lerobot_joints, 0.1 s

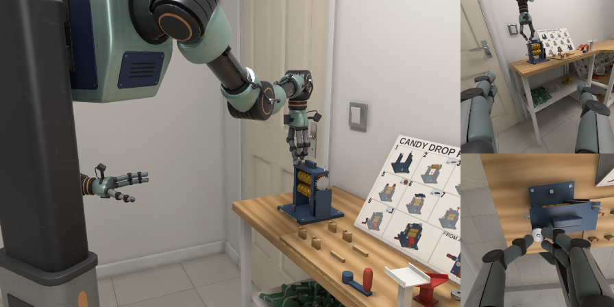R joints 48 -1 53 -1 -101 130, 647 -225 1038, 0 -1 -100, -63 -78 0, 11, tips 0 -15 145, 12 14 147, -12 14 147. L joints -12 24 64 -54 79 132, 373 226 931, 44 -90 -2, -88 -43 -19, 126, tips 0 75 145, 12 -74 147, -12 -74 147. Torso joints 886. Base. Camera -524 -693 1339, 83 51 -23, 52 -85 -2
{"right_j1.pos": 48.1, "right_j2.pos": -1.5, "right_j3.pos": 52.7, "right_j4.pos": -1.4, "right_j5.pos": -100.7, "right_j6.pos": 129.9, "right_grip.pos": 9, "right_thumb_x.pos": 0.0, "right_thumb_y.pos": -14.5, "right_thumb_z.pos": 145.4, "right_index_x.pos": 11.5, "right_index_y.pos": 14.0, "right_index_z.pos": 146.9, "right_middle_x.pos": -11.5, "right_middle_y.pos": 13.6, "right_middle_z.pos": 146.9, "left_j1.pos": -12.2, "left_j2.pos": 24.0, "left_j3.pos": 63.6, "left_j4.pos": -53.6, "left_j5.pos": 78.8, "left_j6.pos": 132.2, "left_grip.pos": 100, "left_thumb_x.pos": 0.0, "left_thumb_y.pos": 75.2, "left_thumb_z.pos": 145.4, "left_index_x.pos": 11.5, "left_index_y.pos": -74.1, "left_index_z.pos": 146.5, "left_middle_x.pos": -11.5, "left_middle_y.pos": -74.1, "left_middle_z.pos": 146.5, "t1.pos": 885.5, "forward.pos": 0.0, "left.pos": 0.0, "turn_left.pos": 0.0}

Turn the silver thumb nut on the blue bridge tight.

{"right_j1.pos": 47.9, "right_j2.pos": -1.6, "right_j3.pos": 53.3, "right_j4.pos": -1.4, "right_j5.pos": -101.0, "right_j6.pos": 102.7, "right_grip.pos": 9, "right_thumb_x.pos": 0.0, "right_thumb_y.pos": -14.4, "right_thumb_z.pos": 144.9, "right_index_x.pos": 11.5, "right_index_y.pos": 14.0, "right_index_z.pos": 147.2, "right_middle_x.pos": -11.5, "right_middle_y.pos": 13.8, "right_middle_z.pos": 146.4, "left_j1.pos": -12.2, "left_j2.pos": 24.0, "left_j3.pos": 63.5, "left_j4.pos": -53.6, "left_j5.pos": 78.8, "left_j6.pos": 132.2, "left_grip.pos": 100, "left_thumb_x.pos": 0.0, "left_thumb_y.pos": 75.2, "left_thumb_z.pos": 145.4, "left_index_x.pos": 11.5, "left_index_y.pos": -74.1, "left_index_z.pos": 146.5, "left_middle_x.pos": -11.5, "left_middle_y.pos": -74.1, "left_middle_z.pos": 146.5, "t1.pos": 885.6, "forward.pos": 0.0, "left.pos": 0.1, "turn_left.pos": 0.0}
